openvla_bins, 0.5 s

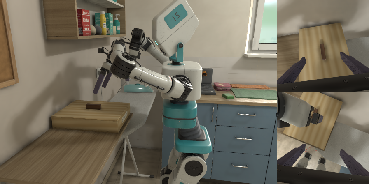R -68 -93 1307, -25 94 24, -6 -27 96, 128. L -216 -21 1222, -42 85 32, 19 -26 95, 128. Base. Camera 1450, -1 -96 -27

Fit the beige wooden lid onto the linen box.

done
